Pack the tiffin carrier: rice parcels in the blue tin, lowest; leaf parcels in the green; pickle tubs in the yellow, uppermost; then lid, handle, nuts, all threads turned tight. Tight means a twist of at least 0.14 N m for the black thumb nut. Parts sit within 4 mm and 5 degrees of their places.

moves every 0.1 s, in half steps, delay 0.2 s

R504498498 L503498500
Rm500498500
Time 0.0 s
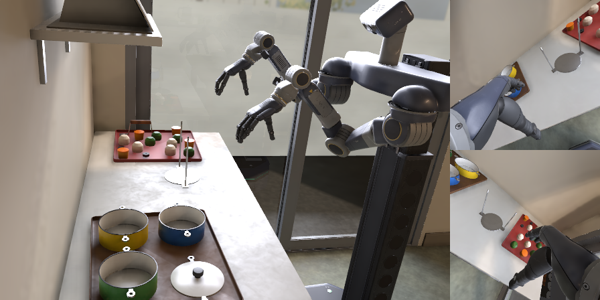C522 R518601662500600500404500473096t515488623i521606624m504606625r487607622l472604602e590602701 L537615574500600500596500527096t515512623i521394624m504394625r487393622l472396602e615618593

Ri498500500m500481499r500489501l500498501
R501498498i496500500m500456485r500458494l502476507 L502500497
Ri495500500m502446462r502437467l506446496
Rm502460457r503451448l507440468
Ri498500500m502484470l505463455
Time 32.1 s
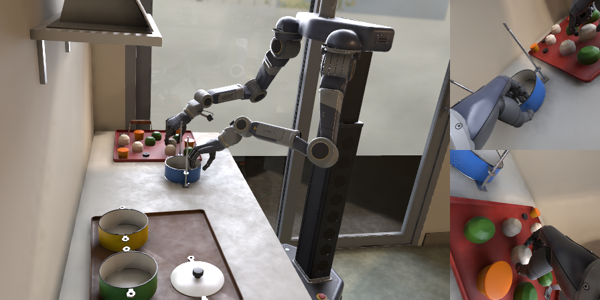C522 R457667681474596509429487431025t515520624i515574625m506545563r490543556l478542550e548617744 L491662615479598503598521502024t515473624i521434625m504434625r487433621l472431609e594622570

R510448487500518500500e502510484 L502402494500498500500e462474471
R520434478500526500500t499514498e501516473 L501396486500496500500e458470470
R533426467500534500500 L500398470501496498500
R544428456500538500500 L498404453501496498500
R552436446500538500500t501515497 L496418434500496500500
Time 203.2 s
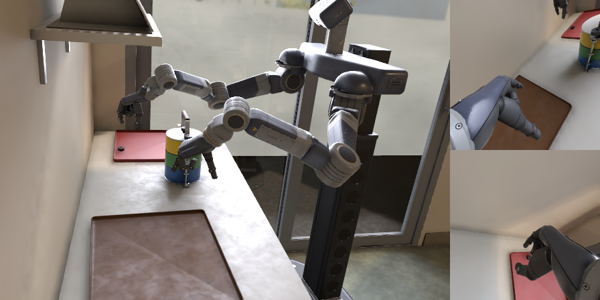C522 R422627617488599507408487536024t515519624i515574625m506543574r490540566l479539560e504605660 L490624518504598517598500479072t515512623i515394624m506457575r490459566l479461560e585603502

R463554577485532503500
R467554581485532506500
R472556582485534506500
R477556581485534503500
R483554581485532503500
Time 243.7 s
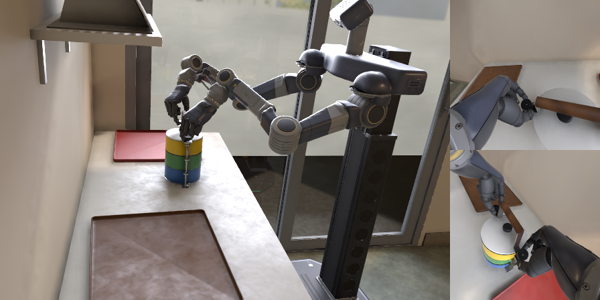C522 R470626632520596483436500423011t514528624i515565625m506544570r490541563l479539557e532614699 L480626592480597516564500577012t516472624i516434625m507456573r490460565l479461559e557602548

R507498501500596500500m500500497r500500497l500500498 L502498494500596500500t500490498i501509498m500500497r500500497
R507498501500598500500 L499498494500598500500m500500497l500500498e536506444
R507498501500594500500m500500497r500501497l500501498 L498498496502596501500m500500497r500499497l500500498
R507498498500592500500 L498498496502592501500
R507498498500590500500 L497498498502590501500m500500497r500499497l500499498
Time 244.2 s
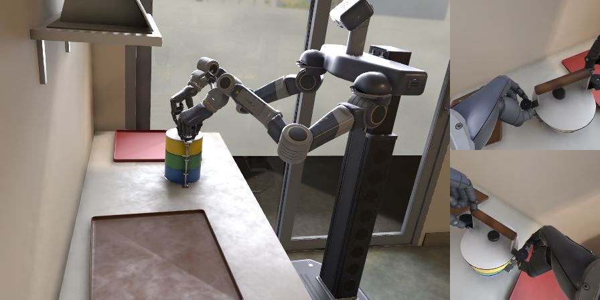C522 R471626632507597475403500475011t514528624i515565625m506544566r491540559l479540553e536620702 L480626592495597524597499525010t516471624i515435625m507457568r490460561l479461555e563604536

R507496498502576501500t501506499i501494498 L497498498502576501500t499494499i501506499m500500499r500500499l500500499e485488516
R504496498503542500500t500501500i500499500m500500501r500500501 L498498499503542502500t500499500i500501500m500500501r500500501l500500501
R501498498501500498500t500499500i500501500l500500501 L501498498502500501500t499500500i500498500
R499498502501452498500t501499500i500502500e510500536 L504500498500454500500t499501500i500497500r500500501e511516493
R499498502501420498500 L506500499500422500500
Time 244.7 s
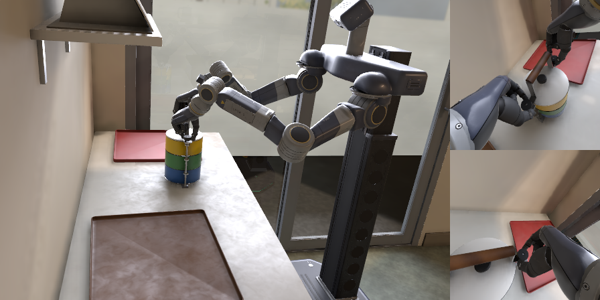C522 R471626632488597477410499543012t513527624i515565625m506544564r491541557l479541552e532619692 L480626592511597523591500458012t517473625i515435625m507457565r490459558l479461553e563603536

R499500502500410500500 L507498501499410502500
R497500500498408499500 L506498502500408500500
R497500500498404499500 L506498502500406500500
R497498498497398500500 L506500502498400499500e460476555
R497498498497402500500t501504500i500497500m500500509r499499508l500498507 L505498504498402499500t499494499i500503500m499500508r500500507l500500506
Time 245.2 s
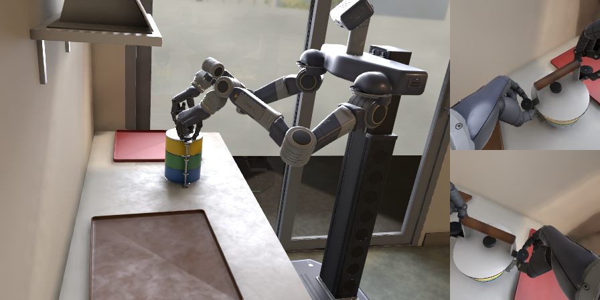C522 R471626632504597475401500486015t514526624i515567625m506544565r491541558l478541553e535619701 L480626591497597525599500514014t517474625i515432625m507457567r490459559l478460554e564605535

R500496497497438500500t501505500i500496500 L505496504499438502500t499495499m499500507
Rt501500500i500496500 Lt500491498i501507499m500500503r500500503l501500503
R504496498499498502500t499503499i500498499 L504498498498496499500t500489497i501511497m500500497r500500497l501500497
Rt499507498i501494498m500500499r500500499l501501499 Lt501489497r500500497l501500497
Rt500512497i502491497m500500497r500500497l501501497 Lt501489497i501511497m500500497r500500497l501500497
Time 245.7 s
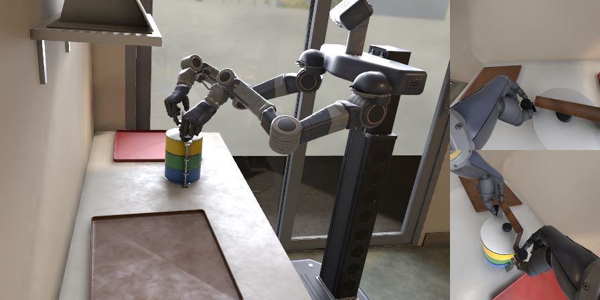C522 R470626632520596483436500423013t516526625i515566626m507543573r490540566l478539559e532614699 L480625592479596517564500577010t515471624i515433626m506457573r490459565l479461559e557601547

R504498498500508500500t500507499i501495499 L504498498500508500500m500500497r500500497l500500498
R506498499502544501500t499505499i500496499m500500497r500500497l501500497 L502500497501546498500t501489497m500500497l500500498e521508460
R507498501503584500500m500500497r500500497l500500498 L501500496501584498500m500500497r500500497l500500498
R507498501500598500500t501506499i500495499m500500497l500500498 L501498496502598501500e539512437
R506498499499596502500t503507499i501494499m500500497r500501498l500501498 L498500496502596501500t500489497m500499497r500499498l500499498e531502450
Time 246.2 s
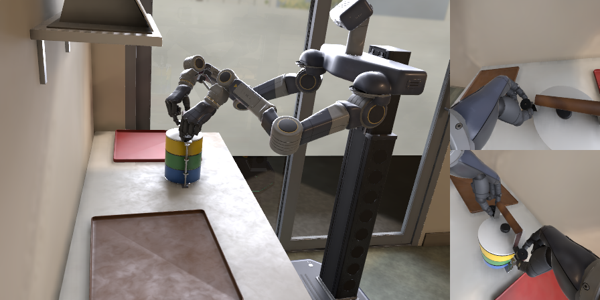C522 R470626632517597481426500433012t515527624i516565625m507544571r490540563l479540557e533616701 L480626592483597519574500567009t516470624i515434625m506457567r490460560l479461554e558602544

R506498499500592500500t503508498i501493498m500500497r500501498l501501498 L497500498502594501500
R506498499500590500500t503509498i501492498m500500497r500501497l501501498 L496498499503592500500
R504498498500590500500l500500498 L497498500503588500500t499490498i501509498m500499499r499499499l500499499
R504498498500564500500t501504499i500497499m499500500r500500499l500500499 L497498500502564501500t500495499i501504499
R503498500502526501500t500499500i500501500m500500502r500500502l500500501 Lt500499500i500499500m500500501r500501500l500500501
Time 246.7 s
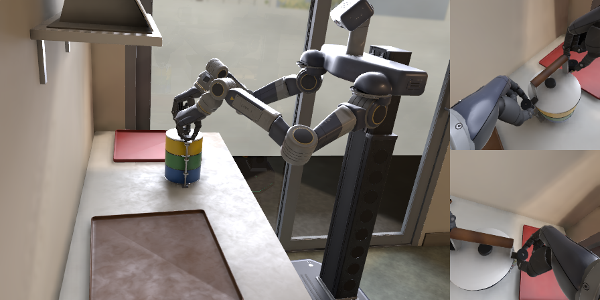C522 R471626632496597474401500516011t514528624i515565625m507544566r490541559l479541553e534620697 L480626591505597525599499484010t517470624i515434625m506456563r491459557l479460552e565604534

R500498500503480500500t500498500i500502500 L504498501500480500500t500500499i500498500m500501501r501501501l500501501
R499498502501438498500t501497500i500504500 L507500501500436500500t499502499i500496500
R499500502501414498500i500503500 L507500501500414500500
R499500502500408500500 L506498502500410500500
R497498500498406499500l500499501 L506498502500408500500t500502500m500500503r500500502l501500501
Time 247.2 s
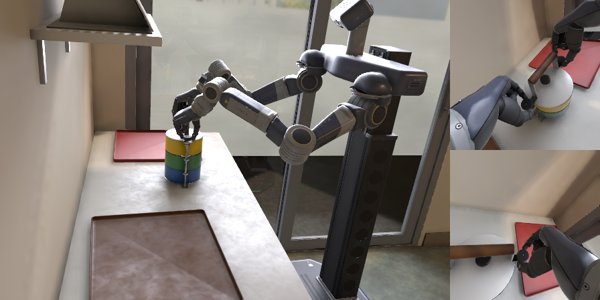C522 R471626632494597475403500523015t514525624i515567625m507544567r490541560l478541553e533620696 L480626591506597525598499478013t517473624i515432625m506456564r491459558l478460552e565604534

R497498500498402499500m500500504r500500502e492476514 L505500504499402502500t499502500m500500504
R497498498498398499500t501500500i500501500m500500505r500498503l500500503 L505500504497398500500m500500505l500500502
R498498499497414500500m499500505r500498503l500500503 L506498502498414499500m500500505r499500502
R502496497496454502500r500499503 L504498501498456499500m500500502l500500502
Rm500500502l500500502 L504498498498488499500m500500502r499500502
